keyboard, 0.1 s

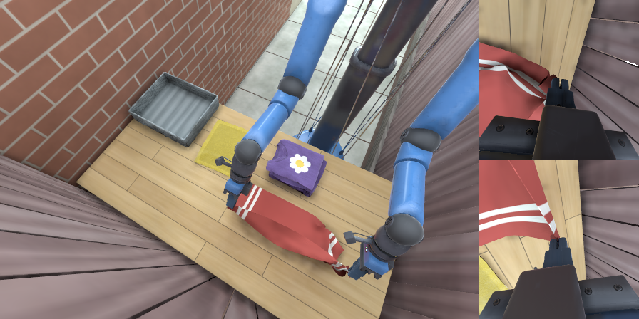R -52 767 183, -26 85 -47, -42 -53 -74, 2. L 324 767 -34, -27 84 -46, -42 -54 -73, 2. Base. Camera 977, -3 91 41, 100 3 0

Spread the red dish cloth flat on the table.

R> z3 L> z2
